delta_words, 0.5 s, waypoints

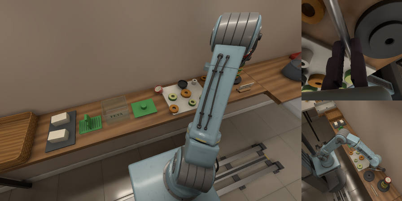R 373 516 581, 0 100 1, 92 0 -38, 11. Base. Camera 573, 0 78 63, 100 0 0

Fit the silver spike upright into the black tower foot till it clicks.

R right 7 up 13 near 6 tipaway 14 ccw 10 tipright 5 close 11
